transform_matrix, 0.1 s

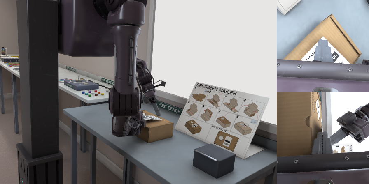R 431 102 97, 83 55 -7, 6 4 100, 0. L 530 89 107, 7 -57 -82, -74 -58 35, 0. Base. Camera -346 -845 505, 60 77 -22, 79 -61 6
right matrix: -0.554 0.056 0.831 0.431 0.832 0.040 0.553 0.102 -0.002 0.998 -0.069 0.097; gripper: 0.000
left matrix: 0.672 -0.737 0.069 0.530 -0.578 -0.580 -0.573 0.089 0.462 0.346 -0.817 0.107; gripper: 0.000
base: 0.000 0.000 0.000

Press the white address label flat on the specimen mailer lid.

right matrix: -0.554 0.057 0.830 0.431 0.832 0.042 0.553 0.103 -0.004 0.997 -0.071 0.097
left matrix: 0.672 -0.737 0.070 0.530 -0.578 -0.581 -0.573 0.089 0.463 0.345 -0.816 0.093
